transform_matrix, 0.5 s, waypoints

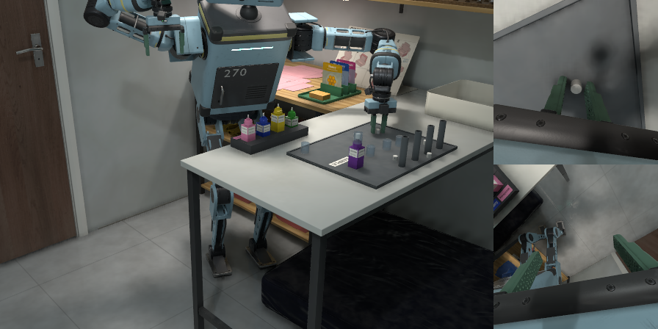R 268 -360 338, 0 0 -100, 0 -100 0, 110. L 460 414 22, 1 0 -100, 17 99 0, 29. Base. Camera 2190 -705 736, -87 29 -40, 32 95 0
right matrix: 1.000 -0.001 0.002 0.268 -0.001 -1.000 0.001 -0.360 0.002 -0.001 -1.000 0.338; gripper: 0.110
left matrix: -0.986 0.167 0.005 0.460 0.167 0.986 -0.002 0.414 -0.006 -0.001 -1.000 0.022; gripper: 0.029
base: 0.000 0.000 0.000

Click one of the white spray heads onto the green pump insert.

left matrix: -0.986 0.167 0.006 0.460 0.167 0.986 -0.002 0.414 -0.006 -0.001 -1.000 0.022; gripper: 0.008
